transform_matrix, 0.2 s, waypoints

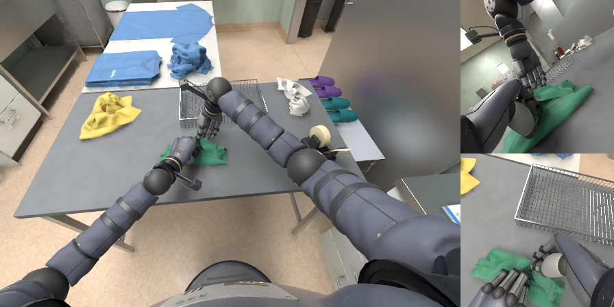R 603 55 895, -37 41 -83, 87 -15 -47, 0, tips 15 40 125, 22 52 126, 4 49 126, -13 47 122, -28 49 109. L 561 69 863, 53 -25 -81, -74 34 -58, 0, tips 21 -44 80, 17 -47 124, 6 -44 74, -10 -40 66, -22 -39 60. Base. Head -6 54. Camera 122 -7 1438, 58 -6 -81, -10 -99 0
right matrix: 0.315 0.872 -0.373 0.603 0.899 -0.148 0.413 0.055 0.305 -0.466 -0.831 0.895; gripper: 0.000; thumb: 0.015 0.040 0.125; index: 0.022 0.052 0.126; middle: 0.004 0.049 0.126; ring: -0.013 0.047 0.122; little: -0.028 0.049 0.109
left matrix: -0.420 -0.740 0.526 0.561 -0.907 0.341 -0.245 0.069 0.002 -0.580 -0.815 0.863; gripper: 0.000; thumb: 0.021 -0.044 0.080; index: 0.017 -0.047 0.124; middle: 0.006 -0.044 0.074; ring: -0.010 -0.040 0.066; little: -0.022 -0.039 0.060
base: 0.000 0.000 0.000
head: -0.102 0.948

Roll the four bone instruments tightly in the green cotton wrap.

right matrix: 0.316 0.872 -0.374 0.603 0.899 -0.148 0.413 0.055 0.304 -0.467 -0.830 0.895; thumb: 0.017 0.062 0.117; index: 0.020 0.039 0.121; middle: 0.005 0.042 0.123
left matrix: -0.420 -0.742 0.523 0.566 -0.908 0.343 -0.243 0.068 0.001 -0.576 -0.817 0.860; thumb: 0.022 -0.044 0.081; index: 0.016 -0.047 0.124; middle: 0.006 -0.043 0.074; ring: -0.010 -0.040 0.067; little: -0.022 -0.038 0.060
head: -0.105 0.947
